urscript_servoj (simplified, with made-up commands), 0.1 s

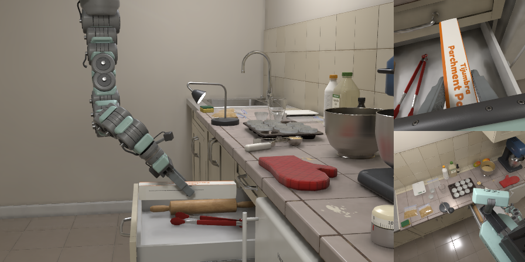R joints 94 8 -1 22 42 -33 107, 318 -525 814, 67 -12 -73, -17 -99 1, 47. Torso joints 400. Base. Camera -51 -1882 1236, 28 95 -16, 96 -28 -1
servoj([1.6405, 0.1359, -0.0161, 0.3754, 0.7265, -0.5803, 1.8662])
rq_move(145)
set_torso([0.400])
set_base([0.000, 0.000, 0.0000])

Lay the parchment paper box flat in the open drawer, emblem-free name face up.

servoj([1.5974, 0.1387, -0.0145, 0.3369, 0.7098, -0.5359, 1.8079])
rq_move(154)
